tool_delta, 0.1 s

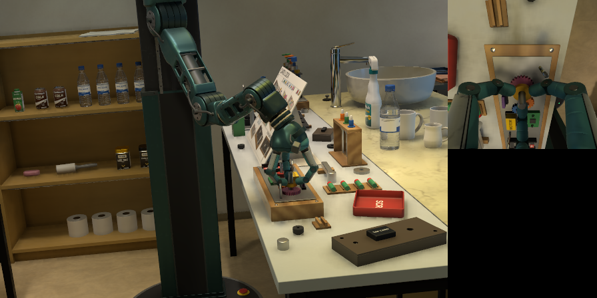R 137 486 1415, 0 100 -1, -90 0 43, 25, tips 0 -21 136, 18 10 136, -18 10 136. Base. Camera 1373, -2 26 97, 100 7 0

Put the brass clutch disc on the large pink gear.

R500500506500500500485t500504498i498495498m503495497 B500500500
